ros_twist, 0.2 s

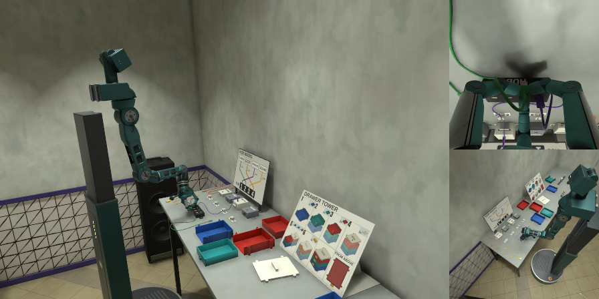R 393 -48 35, 25 -7 -97, 69 71 13, 10, tips 0 -16 137, 14 8 138, -6 3 132. Base. Camera -498 -1641 825, 58 78 -23, 79 -61 -6

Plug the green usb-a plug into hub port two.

twist: {linear: {x: 0.010, y: -0.001, z: 0.012}, angular: {x: -0.02, y: -0.22, z: 0.04}}
gripper: {position: 0.000}
thumb: {thumb_x: 0.000, thumb_y: 0.000, thumb_z: 0.000}
index: {index_x: 0.005, index_y: 0.005, index_z: 0.001}
middle: {middle_x: -0.006, middle_y: 0.001, middle_z: 0.002}
cmd_vel: {linear: {x: 0.000, y: 0.000}, angular: {z: 0.00}}
